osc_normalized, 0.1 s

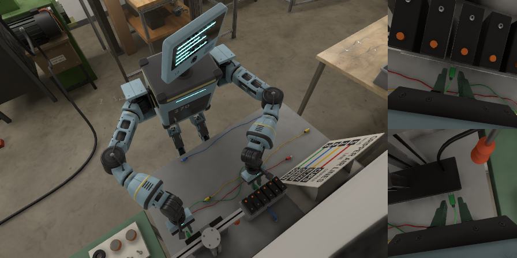R 656 -309 69, 34 3 -94, 9 -100 1, 26. L 625 88 66, 32 3 -95, 9 -100 0, 26. Base. Camera 881 -268 1119, -55 19 -81, 45 89 -10

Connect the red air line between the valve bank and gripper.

[-0.019, -0.008, 0.053, 0.000, -0.001, -0.046, 0.52, -0.019, 0.026, 0.054, -0.001, -0.002, 0.039, 0.53, 0.000, 0.000, 0.000]
